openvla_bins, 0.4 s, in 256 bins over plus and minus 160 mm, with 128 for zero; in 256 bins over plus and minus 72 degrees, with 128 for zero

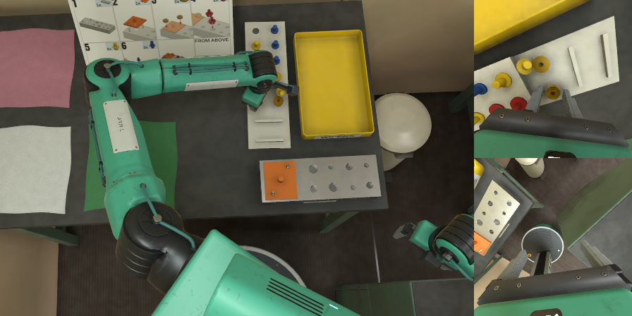R 410 202 1113, 0 26 97, 82 55 -15, 110. L 60 -164 1438, 0 26 96, -49 84 -23, 41. Base. Camera 2221, 0 -26 -97

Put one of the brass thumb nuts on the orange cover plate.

128 128 128 128 128 128 255 128 128 126 128 128 127 2 128 128 128
